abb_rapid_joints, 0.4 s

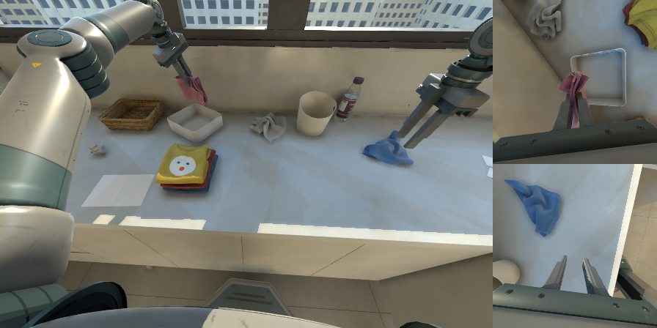R joints 99 62 -79 97 97 -108 -54, 578 -441 203, 0 0 -100, -100 0 0, 40. L joints 105 26 -103 34 111 -78 68, 881 337 226, 32 -18 -93, -82 45 -37, 13. Torso joints 672. Base. Head 6 48. Camera 135 7 526, 67 7 -74, 10 -99 0
T_ROB_R: MoveAbsJ [98.7,62.1,-79.1,96.9,96.6,-107.7,-54.0], vmax, fine, tool0;
T_ROB_R: g_MoveTo 39.8;
T_ROB_L: MoveAbsJ [105.4,25.5,-103.5,33.7,111.2,-77.6,68.4], vmax, fine, tool0;
T_ROB_L: g_MoveTo 13.5;
Set_torso [671.9];
Set_base [0.0,0.0,0.0];
Set_head [5.7,47.5];

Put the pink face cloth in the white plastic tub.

T_ROB_L: MoveAbsJ [104.7,25.8,-103.2,35.1,111.0,-75.8,69.3], vmax, fine, tool0;
T_ROB_L: g_MoveTo 10.7;
